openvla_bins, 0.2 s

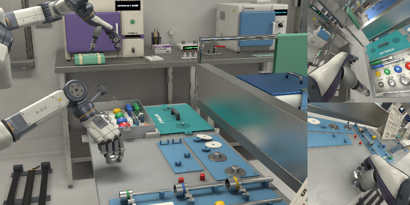R -124 163 1137, 11 90 41, 80 16 -57, 22, tips 15 20 124, 15 72 125, 6 44 66, -10 40 59, -21 40 53. L -202 -225 1552, 1 96 29, -88 14 -45, 96, tips 15 12 123, 21 -106 124, 4 -106 125, -13 -107 122, -28 -104 102. Base. Camera 526, -1 -96 -29

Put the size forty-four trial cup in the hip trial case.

134 99 144 128 116 124 19 128 129 128 128 128 128 128 128 128 128 129 127 128 128 128 128 128 128 128 128 128 255 128 128 128 128 128 128 128 128 128 128 128 128 128 128 128 128 128 128
